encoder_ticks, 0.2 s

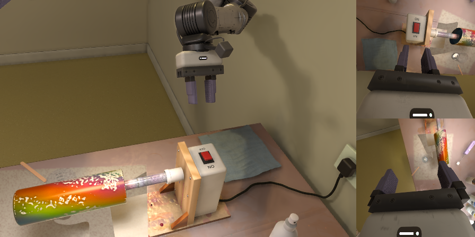R joints 74 43 -48 111 -83 89 -22, 496 -145 469, 13 55 -82, 99 -7 10, 94. L joints 56 43 -53 104 -136 81 46, 615 237 288, 57 -5 -82, -5 -100 2, 31. Torso joints 540. Camera 1103 3 674, -72 27 -64, 30 95 6
2887,2538,1500,3313,1103,3057,1799,94,2683,2534,1439,3231,499,2969,2574,31,540

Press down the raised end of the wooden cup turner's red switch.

2886,2537,1500,3313,1103,3057,1799,94,2668,2512,1422,3210,444,2957,2598,0,540
